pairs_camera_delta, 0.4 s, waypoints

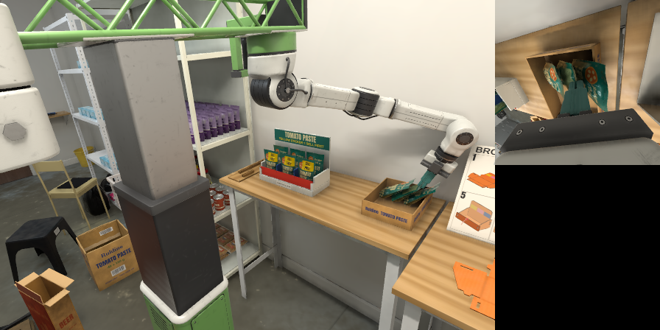R 661 70 1061, -20 77 61, 69 55 -47, 2. Base. Camera 631, -9 -92 -38

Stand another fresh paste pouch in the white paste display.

position x=-4 y=-5 z=+2 rotation rx=-0.1 ry=+0.2 rz=-0.4 grip=+3 | base forward=+0 left=+0 turn_left=+0.0
